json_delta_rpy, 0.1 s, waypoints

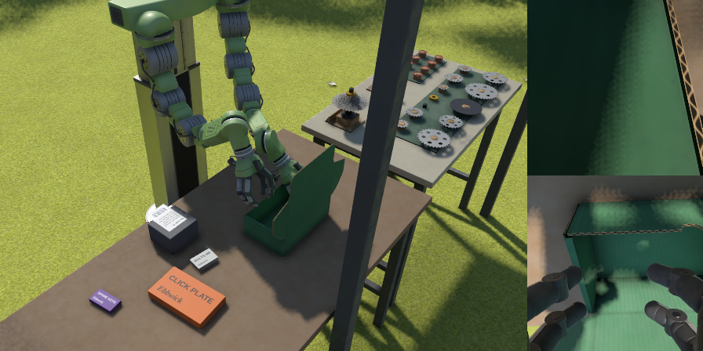R 642 -305 924, 40 -1 -91, 1 100 0, 53, tips 18 -34 146, 18 35 147, -18 34 146, -18 -35 147. L 702 -97 821, 68 16 -72, -22 97 0, 25, tips 18 21 146, 18 -20 146, -18 -23 146, -18 18 146. Base. Camera 1417 -1246 2002, -49 60 -63, 77 64 1

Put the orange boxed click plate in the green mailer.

{"right": {"position": {"x": -0.3, "y": 0.1, "z": 0.5}, "thumb": {"thumb_x": 0.0, "thumb_y": -0.1, "thumb_z": 0.0}, "index": {"index_x": 0.0, "index_y": 0.4, "index_z": 0.2}, "middle": {"middle_x": 0.0, "middle_y": 0.4, "middle_z": 0.0}, "ring": {"ring_x": 0.0, "ring_y": -0.2, "ring_z": -0.1}}, "left": {"position": {"x": 0.7, "y": 0.0, "z": -0.2}, "grip": 0.23, "thumb": {"thumb_x": 0.0, "thumb_y": 2.9, "thumb_z": 0.8}, "index": {"index_x": 0.0, "index_y": -4.1, "index_z": 0.9}, "middle": {"middle_x": 0.0, "middle_y": -2.2, "middle_z": 1.0}, "ring": {"ring_x": 0.0, "ring_y": 5.9, "ring_z": 0.9}}, "base": {"forward": 0.5, "left": -0.3, "turn_left": 0.0}}
